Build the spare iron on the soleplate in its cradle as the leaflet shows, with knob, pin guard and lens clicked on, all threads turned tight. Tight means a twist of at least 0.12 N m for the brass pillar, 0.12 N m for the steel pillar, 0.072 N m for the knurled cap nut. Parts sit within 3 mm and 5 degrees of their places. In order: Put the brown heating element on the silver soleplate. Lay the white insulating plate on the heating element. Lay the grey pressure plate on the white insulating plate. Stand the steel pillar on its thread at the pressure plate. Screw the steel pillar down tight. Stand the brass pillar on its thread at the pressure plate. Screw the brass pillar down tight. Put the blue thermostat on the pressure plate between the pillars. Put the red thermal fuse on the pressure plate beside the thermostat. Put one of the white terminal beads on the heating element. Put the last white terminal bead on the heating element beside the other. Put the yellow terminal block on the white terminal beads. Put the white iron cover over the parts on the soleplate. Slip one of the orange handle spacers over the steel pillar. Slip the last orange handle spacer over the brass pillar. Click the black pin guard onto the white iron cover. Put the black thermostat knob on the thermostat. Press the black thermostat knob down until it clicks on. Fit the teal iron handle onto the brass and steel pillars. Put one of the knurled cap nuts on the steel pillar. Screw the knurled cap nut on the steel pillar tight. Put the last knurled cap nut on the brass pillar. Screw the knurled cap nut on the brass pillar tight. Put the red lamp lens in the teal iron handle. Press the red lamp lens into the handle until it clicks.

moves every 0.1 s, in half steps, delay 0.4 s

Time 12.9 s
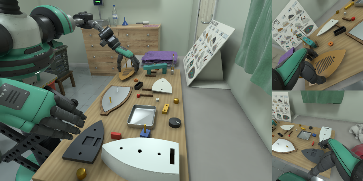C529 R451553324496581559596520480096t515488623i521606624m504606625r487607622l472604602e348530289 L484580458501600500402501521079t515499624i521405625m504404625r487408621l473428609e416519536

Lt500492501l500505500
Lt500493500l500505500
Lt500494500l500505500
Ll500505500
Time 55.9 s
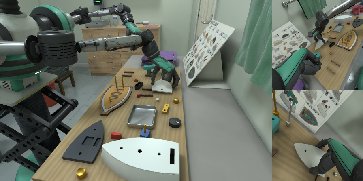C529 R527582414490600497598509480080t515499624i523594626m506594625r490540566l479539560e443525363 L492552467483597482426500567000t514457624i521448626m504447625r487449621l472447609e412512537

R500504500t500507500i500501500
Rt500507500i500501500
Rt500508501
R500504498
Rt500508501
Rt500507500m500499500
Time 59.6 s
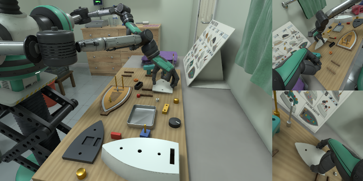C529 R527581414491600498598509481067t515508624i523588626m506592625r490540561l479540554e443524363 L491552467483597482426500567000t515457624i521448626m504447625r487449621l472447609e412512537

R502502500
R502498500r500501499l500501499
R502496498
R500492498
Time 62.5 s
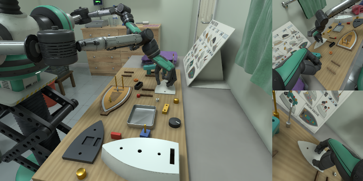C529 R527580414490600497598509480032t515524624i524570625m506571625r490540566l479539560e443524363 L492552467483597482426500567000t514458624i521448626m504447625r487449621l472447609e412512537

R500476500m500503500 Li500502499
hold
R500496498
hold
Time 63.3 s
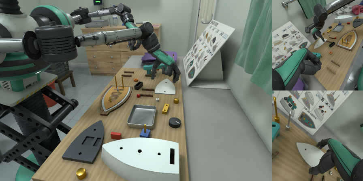C529 R527575414490600497598509480082t515498625i524595625m506595625r490540566l479539560e443521363 L492552467483597482426500567000t515457624i522448626m504447625r487449621l472447609e412512537

R509510494502504489500t500506500i500497500m500497500l500500499
R507508494502504489500t500512500i499494500m500494500r500500497l500500498
R505506495500502492500t500498500i500501500m500501500r500500501l501500500
Rr500500501l500500501 Li499503499
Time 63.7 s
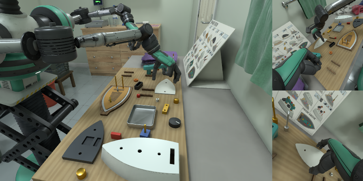C529 R529576414495600498598505480078t515501625i524593626m506593625r490540566l479539560e443522361 L492552467483597482426500567000t515457624i522448626m504447625r487449621l472447609e412512537

Rm500504500
Rt500497499
hold
R500502500
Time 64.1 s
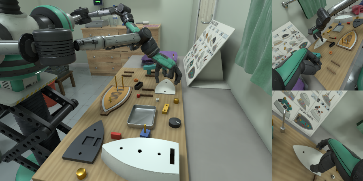C529 R530577413501600499597499478067t515508625i523589626m506590625r490540564l479539558e443523359 L492552467483597482426500567000t515457624i522448626m504447625r487449621l472447609e412512537

R500512500
R500522502502500500500
R500524502
R500520500
hold
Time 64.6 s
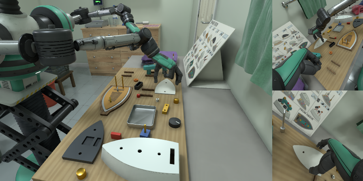C529 R530578412501600499597499478079t515500624i524593626m506594625r490540566l478539560e443523359 L492552467483597482426500567000t514457624i521448626m504447625r487449621l472447609e412512537

R500502500
hold
hold
Rt500504501i500499500m500497500
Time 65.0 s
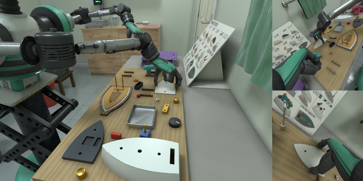C529 R530583413501600500597499478079t515500624i524593626m506594625r490540566l478539560e443525359 L492552467483597482426500567000t514457624i521448626m504447625r487449621l472447609e412512537

Rt500506501i500497500m500495500
Rt500506500
Rt500504500i500497500m500501500
R500504498t500504500i500497500m500501500
Rt500505500i500497500
Ri500501500
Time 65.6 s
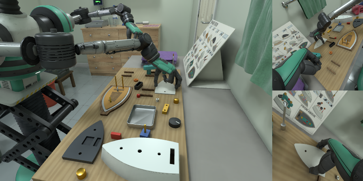C529 R530583413501600500597499478077t515501625i524592626m506592625r490540566l478539560e443525359 L492552467483597482426500567000t514457624i521448626m504447625r487449621l472447609e412512537

R502504500t500505500
Rt500506500
Ri500501500
R500506498t500506500i500501500
Rt500501500
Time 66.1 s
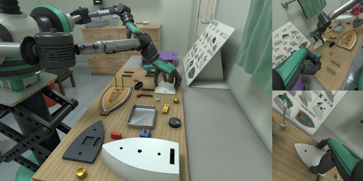C529 R530583413501600500597499478072t515504624i524590626m506592625r490540566l478539560e443525359 L492552467483597482426500567000t514457624i521448626m504447625r487449621l472447609e412512537

R502504498t501509500i500497500m500496500r500500499l501500499
Rt501512500i500495500m500494500r500500497l501500497
Rt500509500i500497500m500496500
R502506500t500510500i500497500m500496500r500500497
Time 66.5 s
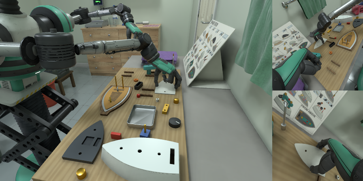C529 R530583413501600500597499478072t515505624i524592626m506592625r490540566l478539560e443525359 L492552467483597482426500567000t514457624i521448626m504447625r487449621l472447609e412512537

Rt500512500m500495500r500501497l500501498
Rt501513500i499497500
R502504498t501514500i499497500m500495500r500501498l500501498
Rt501515500i499496501m500494500r500501498l500501498
R502506498t501516500r500501498
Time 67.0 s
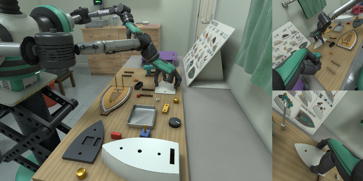C529 R530583413501600500597499478070t515505624i524590626m506591625r490540563l479539557e443525359 L492552467483597482426500567000t514457624i521448626m504447625r487449621l472447609e412512537

Rt501517499i500496500m500492499r500501498l500501498
hold
Rt501519499i500495500m500491499r500501498
Rt501520498m500490499l501500499
Rt501521498i500495500r500501498l500500499
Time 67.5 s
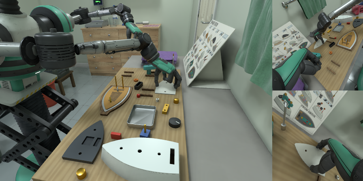C529 R530583413501600500597499478068t515507625i523588626m506591625r490542559l478541554e443525359 L492552467483597482426500567000t514457624i521448626m504447625r487449621l472447609e412512537

R502504500
R502500500
R502496500
R502492500
R500492498r500500499l501501499
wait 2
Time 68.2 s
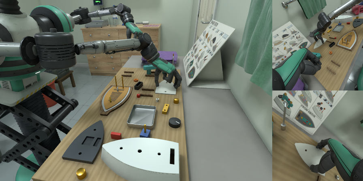C529 R530582413501600500597499478067t515508624i524587626m507592625r490543557l478541552e443525359 L492552467483597482426500567000t514457624i521448626m504447625r487449621l472447609e412512537

Rt501518497i499490499m499487499
Rt501513497i500489499m500489499
Rt499496502i501497500m500497501r500497510l500497509
Rt499494503i501496501m500497502
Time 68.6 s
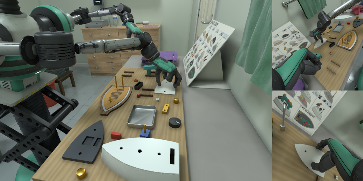C529 R530581413501600500597499477046t516522623i523583626m506584625r490543556l478542551e443524359 L492552467483597482426500567000t514457624i521448626m504447625r487449621l472447609e412512537

Rt499494503i500496500m500497501
Rt499500501i500495500
R500502500t500504500i500494500m500494500
R500504500t500504500i500495500m500495500
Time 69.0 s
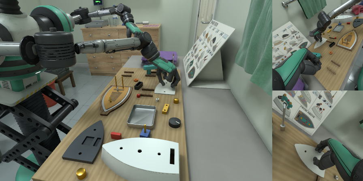C529 R530581413501600500597499478029t516531623i524575625m506575624r490541560l479540555e443524359 L492552467483597482426500567000t514457624i521448626m504447625r487449621l472447609e412512537

Rt500504500i500495500m500495500
R500502500t500504500i500494500m500495500
R500502500t500504500i500495500m500495500
R500500500t500505500i500495500m500495500
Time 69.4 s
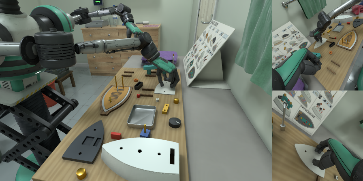C529 R530582413501600500597499478025t515529624i524569626m506569625r490540566l478539560e443525359 L492552467483597482426500567000t514457624i521448626m504447625r487449621l472447609e412512537

Rt500505500i500494500m500495500
Rt500493500i500505500m500504500
R500498498t500484499i500512500m500511500
R500496498t500475499i500518500m500517500
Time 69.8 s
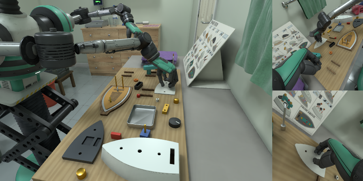C529 R530582413501600500597499478015t515533625i524562626m506563625r490540566l478539560e443525359 L492552467483597482426500567000t514457624i521448626m504447625r487449621l472447609e412512537

R500494500t500476499i500518500m500518500
R500490502t500482500i500518500m500518500
R498484500t500485500i500518500m500518500
R498478500i500514500m500513500
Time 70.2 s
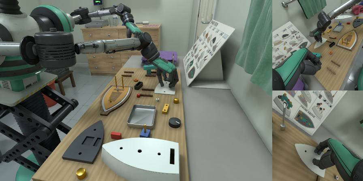C529 R530582413501600500597499477027t515526624i524568626m506568625r490540566l478539560e443525359 L492552467483597482426500567000t514457624i521448626m504447625r487449621l472447609e412512537

R500476500
R500478500
hold
hold
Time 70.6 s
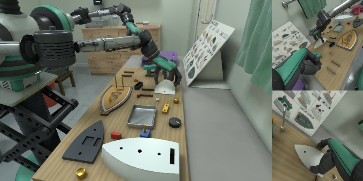C529 R530579413501600500597499477074t515502624i524591626m506590626r490540566l478539560e443524359 L492552467483597482426500567000t514457624i521448626m504447625r487449621l472447609e412512537

hold
Lt500498499i500502499
Lt500507502i501490502m500494502r501502498l500501500
Lt500523503i502473503m500481504r503512487l504507495
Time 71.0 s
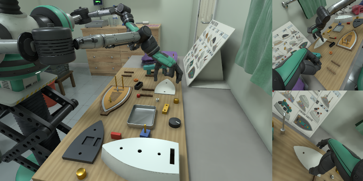C529 R530576413501600500597499478082t515498624i524596626m506595625r490540566l478539560e443522358 L492552467483597482426500567000t514457624i521448626m504447625r487449621l472447609e412512537

Lt499542502i503459501m501460503r504517466l509517479
Lt501546499i502461498m502458501r503511456l508516461
Lt501534497r500498461l503506462
Lt501519496i500484496m502485497r499494479l498497472
Li500493498m501491497r499496491l498496488
Lt500503499
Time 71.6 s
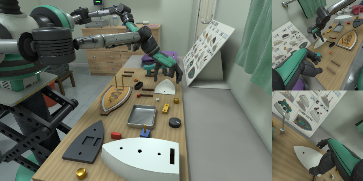C529 R530576413501600500597499477082t515498624i524596626m506595625r490540566l478539560e443522358 L492552467483597482426500567036t514477627i523423629m504429629r490461607l477456603e412512537

R495498495 L503502495t500493501i500505501m500501499l500500498
R483494481502500500500 L512508481502496498500t500490502i500511501m500509500
R471488463506500501500 L523516464503492497500t500491501i500506500m500511500
R458486448511500502500 L533522447505490497500t500494500i500504499m500505500
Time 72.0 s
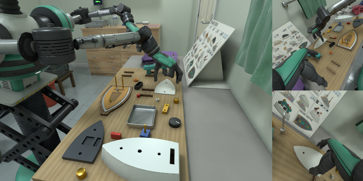C529 R530576413501600500597499477082t515498624i524596626m506595625r490540566l478539560e443522358 L492552467483597482426500567096t515511623i524395625m506397626r491460568l479461562e412512537

R447482438511500502500 L543528435505486495500t500499500i499500500
R436478426513502503500 L550534423506480492500t500486501i499509501m500507500r500500498l500500498
R429476420515502503500 L555536416508478492500t500497500i500503500m500502500r500500499l500500499
R426478416517500502500 L556536414510476492500t500488500i500507500m500506500r500500498l500500498
